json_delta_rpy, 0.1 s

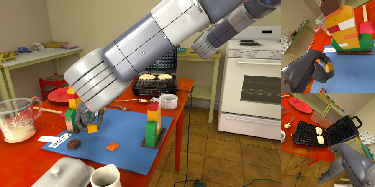R 398 -502 239, 0 0 -100, 100 -1 0, 96, tips 15 -12 123, 21 106 124, 4 106 125, -13 107 122, -28 104 102. L 529 203 55, 0 0 -100, -57 -82 0, 25, tips 15 -27 124, 23 -66 125, 5 -67 125, -9 -40 61, -21 -40 55. Base. Camera -2 584 414, 58 -73 -35, -79 -62 -2

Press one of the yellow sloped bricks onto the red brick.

{"left": {"position": {"x": -16.8, "y": -11.0, "z": 13.2}, "rotation": {"roll": 0.0, "pitch": 0.1, "yaw": -2.6}, "grip": 0.11, "ring": {"ring_x": 0.0, "ring_y": 0.0, "ring_z": -1.0}, "little": {"little_x": -0.5, "little_y": 0.2, "little_z": -1.6}}}
